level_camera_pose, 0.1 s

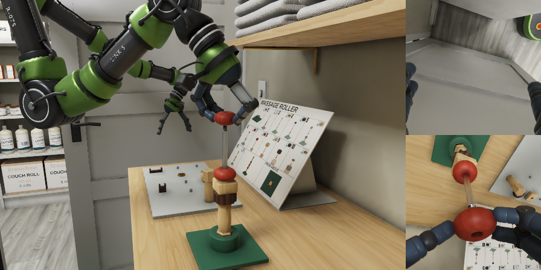R 46 98 560, 19 92 34, -70 -12 70, 37, tips 0 -27 129, 12 28 131, -12 27 130. L -135 271 1324, 0 100 0, -89 0 -46, 126, tips 0 75 145, 12 -74 147, -12 -74 147. Base. Camera 378, 0 22 98, 100 1 0
R512525390519592534430488570037t500500500i500500500m500500500 L466568581500600500411500454126t500500500i500500500m500500500 B500500500

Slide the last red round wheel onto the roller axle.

R511530390519592534430488570022t500504499i500495499m500497499
